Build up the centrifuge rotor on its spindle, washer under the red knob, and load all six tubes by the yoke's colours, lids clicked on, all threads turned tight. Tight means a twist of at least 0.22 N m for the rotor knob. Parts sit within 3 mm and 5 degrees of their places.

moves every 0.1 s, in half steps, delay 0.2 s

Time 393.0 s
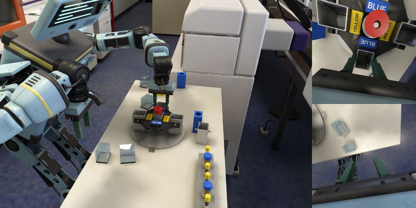C531 R437634428499600501478501402055e387603375 L505662510500600499402500519043e482600585

hold
hold
hold
hold
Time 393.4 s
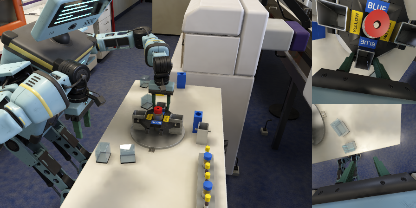C531 R437634428499600501478501402055e387603375 L505662510500600499402500519055e482600585

L500480500
L500460500
L500440500
L498432501
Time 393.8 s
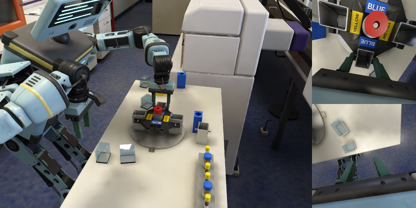C531 R437634428499600501478501402055e387603375 L505659510500600499402500519055e482599585

L500440500
L500458500
L500480500
hold
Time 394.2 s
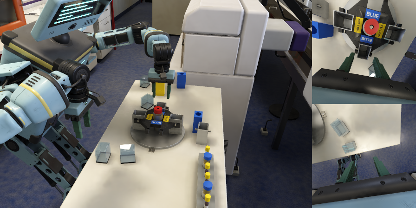C531 R437634428499600501478501402055e387603375 L505647510500600499402500519055e481594585

hold
B501500500
B508496500
B521489500
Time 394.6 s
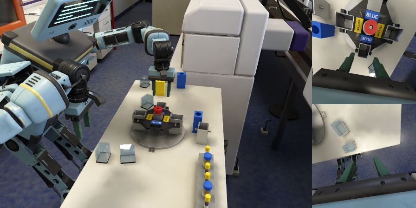C531 R437634428499600501478501402055e387603375 L505645510500600499402500520055e481592585

B535482500
B545478500
B549476500
B546477500
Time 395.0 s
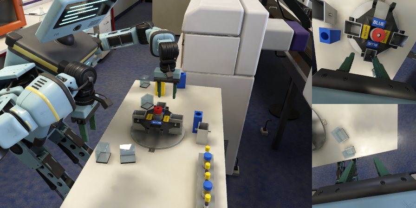C531 R446634421500600501478501402055e394603370 L514645503500600499402500519055e488592579

B537481500
B525487500
B511495500
hold
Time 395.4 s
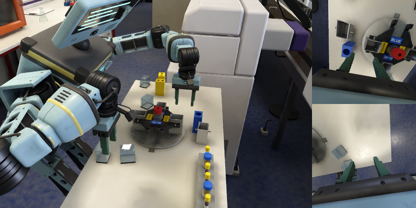C531 R463634408499600501478501402055e411603357 L531645490499600499402500519055e505592566

hold
hold
hold
hold
